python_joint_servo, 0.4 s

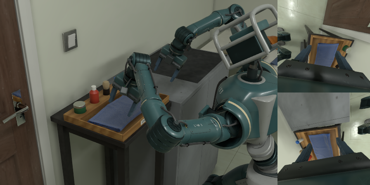R joints 146 19 -113 106 -62 72 -15, 419 -36 147, 40 2 -92, -92 -2 -40, 80. L joints 147 69 -114 115 104 -93 135, 411 320 148, 39 1 -92, 92 1 39, 80. Torso joints 259. Base. Camera -233 1228 767, 47 -76 -45, -85 -53 0
right.servo_j([2.551, 0.338, -1.978, 1.849, -1.082, 1.249, -0.268])
right.gripper.move(0.080)
left.servo_j([2.560, 1.211, -1.988, 2.014, 1.807, -1.619, 2.349])
left.gripper.move(0.080)
torso.move(0.259)
base.move(0.000, 0.000, 0.000)

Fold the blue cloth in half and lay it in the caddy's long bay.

right.servo_j([2.596, 0.412, -1.948, 1.833, -1.034, 1.345, -0.333])
left.servo_j([2.605, 1.233, -1.945, 1.940, 1.837, -1.722, 2.271])
